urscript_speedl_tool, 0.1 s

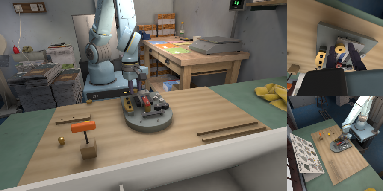R -57 273 607, 0 100 0, 74 0 68, 30. Camera 349, -2 44 90, 100 4 0

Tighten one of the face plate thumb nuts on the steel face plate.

speedl(in_tool([-0.004, 0.000, 0.000, 0.01, 0.00, -0.14]), a=5)
rq_move(118)
